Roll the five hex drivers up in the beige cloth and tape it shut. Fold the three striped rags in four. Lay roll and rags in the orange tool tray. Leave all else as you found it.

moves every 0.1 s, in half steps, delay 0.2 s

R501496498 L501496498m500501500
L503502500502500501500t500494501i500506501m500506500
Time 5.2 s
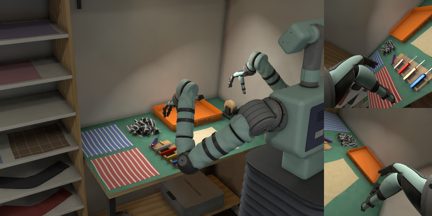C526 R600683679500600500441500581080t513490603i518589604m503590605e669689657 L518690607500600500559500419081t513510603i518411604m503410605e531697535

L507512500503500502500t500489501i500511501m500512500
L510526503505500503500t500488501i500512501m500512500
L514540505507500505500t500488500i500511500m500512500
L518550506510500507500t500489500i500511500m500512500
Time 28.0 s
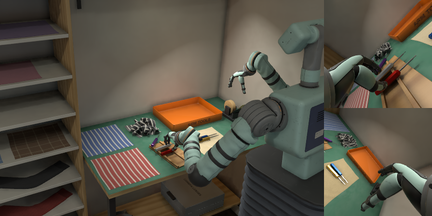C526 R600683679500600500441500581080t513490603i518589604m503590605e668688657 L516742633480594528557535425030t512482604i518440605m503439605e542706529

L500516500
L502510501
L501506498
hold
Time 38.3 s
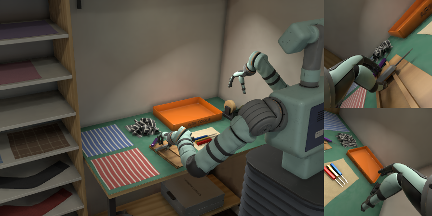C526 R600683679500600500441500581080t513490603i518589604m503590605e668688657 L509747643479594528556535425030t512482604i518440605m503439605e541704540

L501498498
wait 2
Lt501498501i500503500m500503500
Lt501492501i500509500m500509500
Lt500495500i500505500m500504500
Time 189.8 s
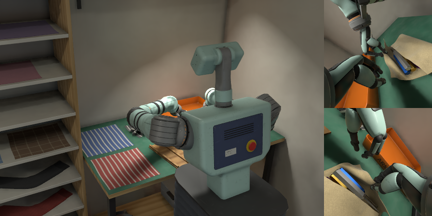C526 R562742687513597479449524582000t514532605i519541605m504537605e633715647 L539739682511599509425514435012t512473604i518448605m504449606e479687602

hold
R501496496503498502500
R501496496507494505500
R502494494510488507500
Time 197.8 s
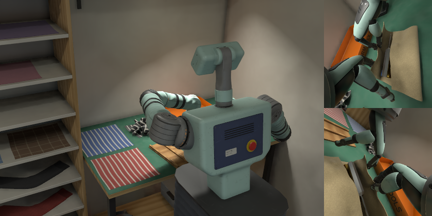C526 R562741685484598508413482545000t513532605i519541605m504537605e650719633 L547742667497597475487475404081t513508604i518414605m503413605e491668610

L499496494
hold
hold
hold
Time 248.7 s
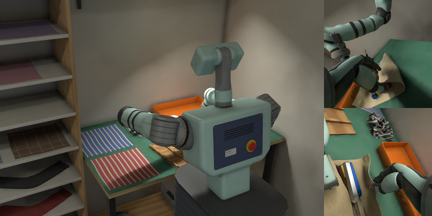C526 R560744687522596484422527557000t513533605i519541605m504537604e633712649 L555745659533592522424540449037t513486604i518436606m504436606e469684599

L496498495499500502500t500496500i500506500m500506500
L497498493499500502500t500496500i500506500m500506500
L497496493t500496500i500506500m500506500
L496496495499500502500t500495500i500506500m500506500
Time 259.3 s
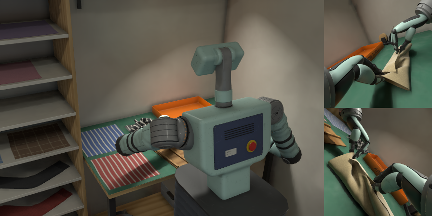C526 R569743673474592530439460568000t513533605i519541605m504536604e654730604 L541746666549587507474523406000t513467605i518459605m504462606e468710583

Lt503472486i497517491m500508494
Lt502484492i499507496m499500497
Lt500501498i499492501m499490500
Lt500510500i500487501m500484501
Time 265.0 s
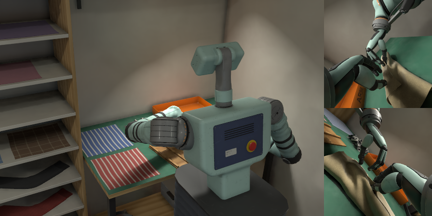C526 R569743673474592530439460568000t513533605i519541605m504536604e654730604 L553741670530594517419534453021t513477604i517444605m503444605e477700595

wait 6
L500498497
hold
L501498498
hold
hold
hold
L500498497
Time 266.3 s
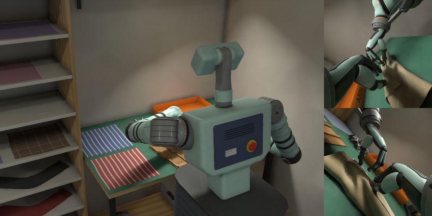C526 R569743673474592530439460568000t513533605i519541605m504536604e654730604 L554742670530594517419534453021t513477604i517444605m503444605e477701596

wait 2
L500498497
hold
Lt500499500
hold
L501498498
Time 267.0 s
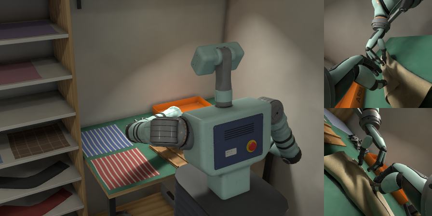C526 R569743673474592530439460568000t513533605i519541605m504536604e654730604 L554742670530594517419534453020t513477604i517444605m503444605e477701595

hold
hold
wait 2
L500498497
hold
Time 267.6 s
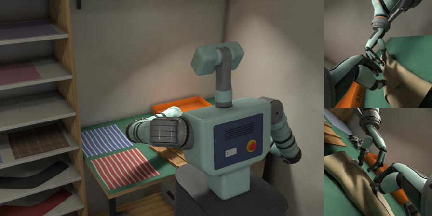C526 R569743673474592530439460568000t513533605i519541605m504536604e654730604 L554742670530594517419534453020t513477604i517444605m503444605e478701596

hold
Lt500501500
hold
L500498497
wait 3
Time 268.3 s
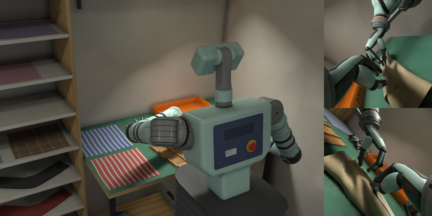C526 R569743673474592530439460568000t513533605i519541605m504536604e654730604 L554742670530594517419534453020t512477604i517444605m503444605e478701596

L500498497t501500500
hold
hold
hold
L502498497
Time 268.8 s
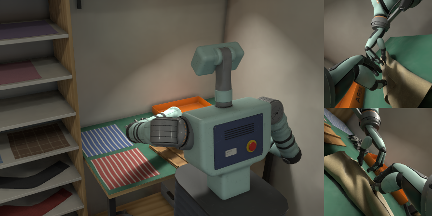C526 R569743673474592530439460568000t513533605i519541605m504536604e654730604 L554742670530594517419534453020t513477604i517444605m503444605e478701595

hold
Rt502524489i497485493m500496497
Rt501508496i499500499m499508500
Rt499490499i499516500m499519501
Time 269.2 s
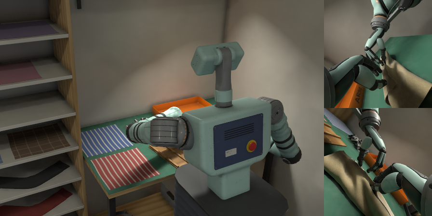C526 R569743673474592530439460568000t513533605i519541605m504536604e654730604 L554743670530594517419534453020t513477604i517444605m503444605e478701596

Rt499484500i500521501m499521502
Rt500481500i499520499m499516500 Lt499500500
Rt500489500i500512499m500511500
Rt500496500i500504499
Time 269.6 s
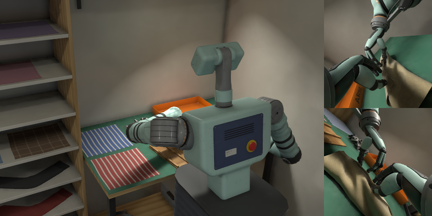C526 R569743673474592530439460568013t513526604i518552606m504552605e654730604 L554743670530594517419534453020t513477604i517444605m503444605e478701596

Rm500503500
hold
hold
hold
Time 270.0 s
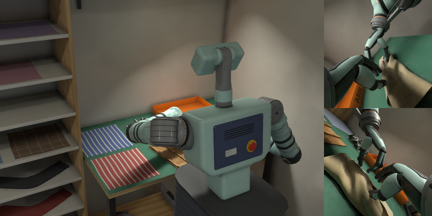C526 R569743673474592530439460568034t513516604i518563605m503563605e654730604 L554743670530594517419534453020t512477604i517444605m503444605e478701596

hold
R500494497
hold
R500492497
R500492497
R500490497
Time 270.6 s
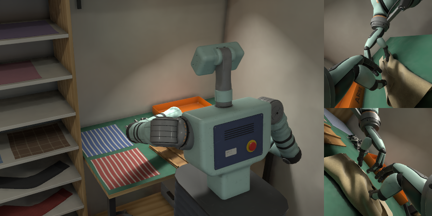C526 R569742673474592530439460568034t513516604i518563605m503563605e654730604 L554743670530594517419534453020t512477604i517444605m503444605e478701596

R502486497
R504480498
R505478496
R508478496
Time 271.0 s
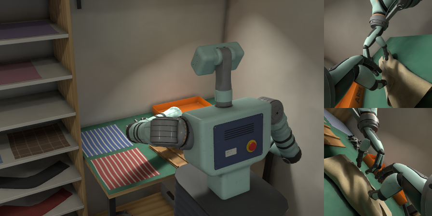C526 R569740673474592530439460568034t513516604i518563605m503563605e655730605 L554743670530594517419534453020t512477604i517444605m503444605e478701596

R512474501500500503500
R518470506
R527468510503502502500
R536466515505504503500
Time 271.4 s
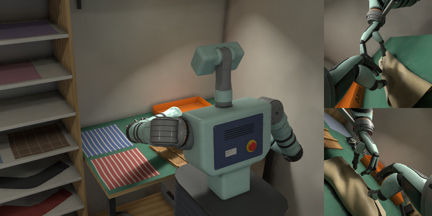C526 R572735673472591530439459568034t513516604i518563605m503563605e658727607 L554743670530594517419534453020t512477604i517444605m503444605e478701596

R538464519505506503500
R539464521503506502500
R541462522503506502500
R543464523505506503500e524478497
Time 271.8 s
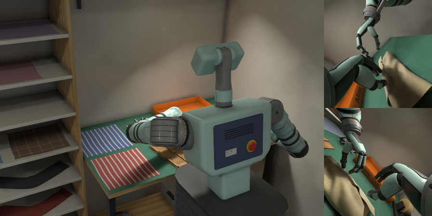C526 R580728677471590533442456569034t513516604i518563605m503563605e664722607 L554742670530594517419534453020t512477604i517444605m503444605e478701595

R546468525505506503500e522478493
R548472526505506503500
R551474529508506503500
R554476531508506503500
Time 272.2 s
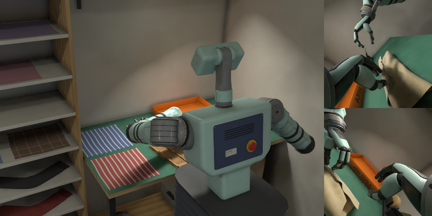C526 R590721683471588537446453570034t513516604i518563605m503563605e670716606 L554742670530594517419534453020t512477604i517444605m503444605e478701595

R554476531505506503500
R554476531505506503500
R554478531507506505500
R552478530508506503500
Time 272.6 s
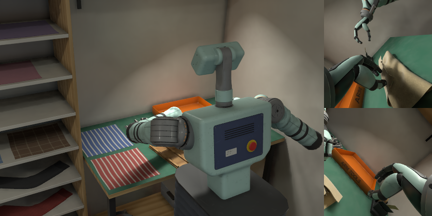C526 R602717691470586542451448570034t513516604i518563605m503563605e676709604 L554743670530594517419534453020t512477604i517444605m503444605e478701595

R552478530506506502500
R550480530505506503500e510484500
R544486531505506503500e507488505
R538492529504506501500e506486509
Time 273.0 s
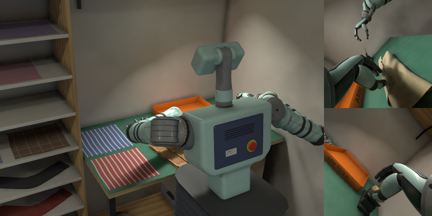C526 R613712698469583547455444570034t513516604i518563605m503563605e680703603 L554742670530594517419534453020t512477604i517444605m503444605e478701595

R534494531504504501500e504486512
R530496531503504502500
R528498530503504502500
R523500523
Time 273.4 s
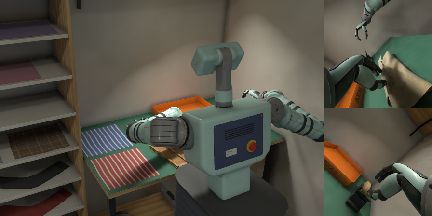C526 R622711706469581550458441569034t513516604i518563605m503563605e681699605 L554742670530594517419534453020t512477604i517444605m503444605e478701595

R517498514503502500500
R510498507
hold
hold
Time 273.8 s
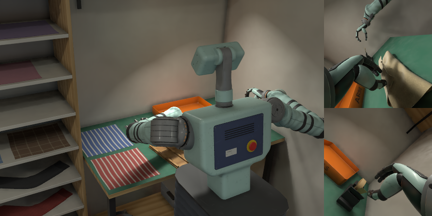C526 R626712711469580552460440569034t513516604i518563605m503563605e682697607 L554743670530594517419534453020t512477604i517444605m503444605e478701595

hold
hold
R496494495 L498494496t500504500i500496500m500497500
R493494490498498499500 L498492496t500509500i500491500m500491500
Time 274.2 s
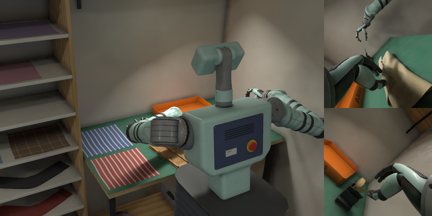C526 R627712711470580552460440569034t513516604i518563605m503563605e682697607 L554743670530594517419534453020t512477604i517444605m503444605e478701595

R490494483497498498500 L496490495t500512500i500488500m500488500
R486492478497498498500 L495486494
R483490476497496498500 L495484494
R481490475495494497500 L495484494m500499500
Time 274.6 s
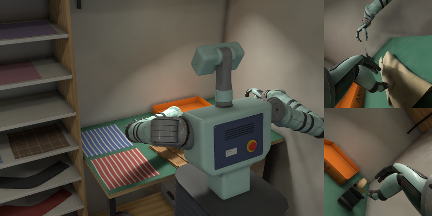C526 R625711708470581550458442570034t513516604i518563605m503563605e682697606 L553741670530594517418534453042t512487604i517433605m503433605e477700595

R479492475493494495500 L494486491501500498500
R475496477493494495500 L492488487
R468500480492492494500 L489492477501496498500
R459506481490490493500 L488496469502496497500
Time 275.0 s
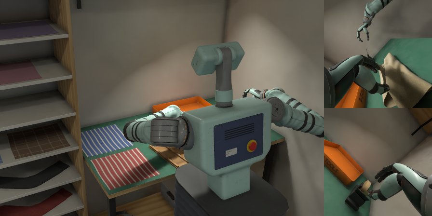C526 R620711703471584545454446570034t513516604i518563605m503563605e683695606 L552738668530594517419535453045t512489604i517432605m503432605e474700594

R455508480489488492500 L487498466503496495500
R454510482489488492500 L485498465503494495500
R453510484489488492500 L487498464503494495500
R453510484487488491500 L488500465502496497500
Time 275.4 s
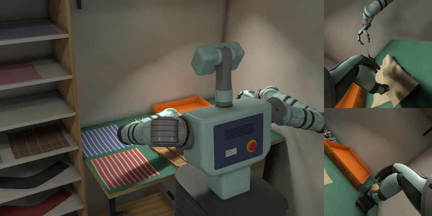C526 R611713699473589536445455570034t513516604i518563605m503563605e683691611 L549738662532592521422538451045t512490604i517432605m503432605e467701589

R454514485487488491500 L490502473502498497500
R455516488488488489500 L489504480
R455518490490488490500 L492506487
R455520490490490490500e478494545 L494506491
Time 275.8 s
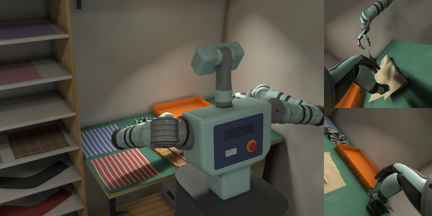C526 R601718696477594525436466569034t513516604i518563605m503563605e680686620 L547739656534591523424541450045t512490604i517432605m503432605e463704583

R455520490488490489500e474496548 L495508494
R457518492488490489500 L495508494500498500500
R459518493491490489500 L495506494
R460516491493490490500 L495504494
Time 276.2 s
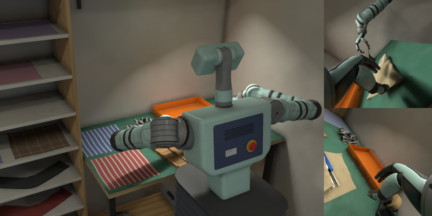C526 R592722695483597516429476566034t513516604i518563605m503563605e677685628 L546741655534591523424541449045t512490604i517432605m503432605e462704582

R469510492493492493500 L496502495
R479506495495494497500 L499502494
R491502496498498499500 L499500494
R498498496
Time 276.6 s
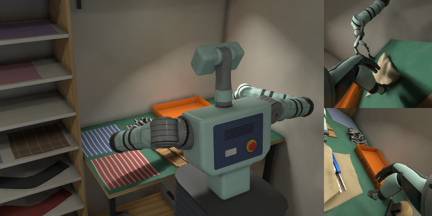C526 R585727694489599509423486562034t513516604i518563605m503563605e670686637 L545743654534591523424541449045t512490604i517432605m503432605e462705581

hold
hold
L500500500
L500504500
L502506501
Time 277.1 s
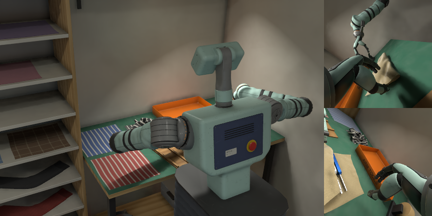C526 R584727694489599509423486563034t513516604i518563605m503563605e670686637 L545743654534591523424541449045t512490604i517432605m503432605e462706581

L500508503
L498508503500500500500
L500508503
L502506504
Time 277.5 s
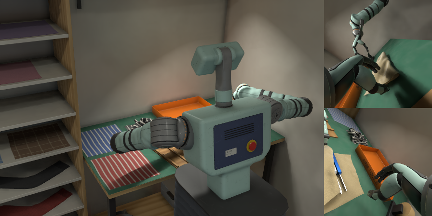C526 R584727694489599509423486563034t513516604i518563605m503563605e670686637 L545746655534591523424541449045t512490604i517432605m503432605e463706581

L504502505500500500500
L507500505
L509498504
L509496504
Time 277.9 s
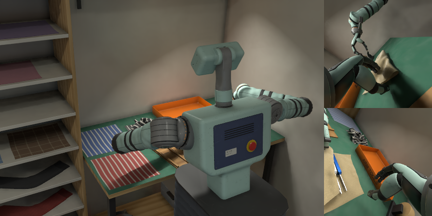C526 R584727694489599509423486563034t513516604i518563605m503563605e670686637 L545747657534591523424541449045t512490604i517432605m503432605e464707582

L509496504
L509496504
L508496503
L506494502
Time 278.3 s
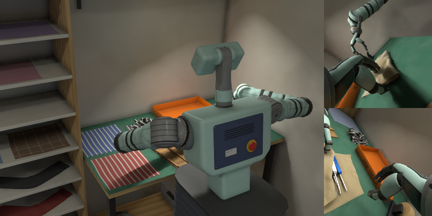C526 R584727694489599509423486563034t513516604i518563605m503563605e670686637 L548747658534591523424541449045t512490604i517432605m503432605e467707584

L506490502
L506488502
L504488501
L503490500
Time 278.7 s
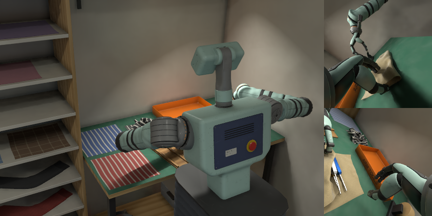C526 R584727694489599509423486563034t513516604i518563605m503563605e670686637 L549747660534591523424541449045t512490604i517432605m503432605e468707585

L503492500
hold
hold
L500496497
